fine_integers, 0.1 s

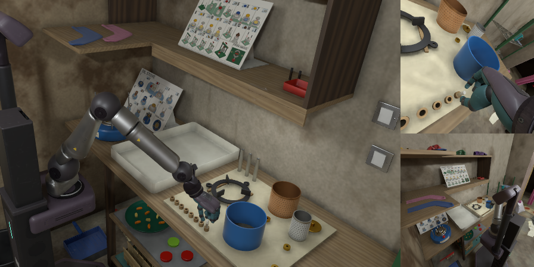R 433 -441 68, 0 0 -100, 65 -76 0, 11, tips 15 28 124, 15 66 125, 7 43 74, -10 40 66, -22 39 60. Base. Camera -363 -1188 1008, 61 64 -46, 75 -65 9
43259,-44101,6846,-29455,-10831,42,1147,1490,2807,12434,1517,6583,12550,675,4327,7408,-962,4040,6586,-2167,3883,5958,0,0,0

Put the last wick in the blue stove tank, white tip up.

43264,-44121,6305,-29486,-10827,35,1129,1496,2739,12433,1502,6593,12549,670,4294,7389,-963,4052,6533,-2151,3876,5958,-9,11,-2
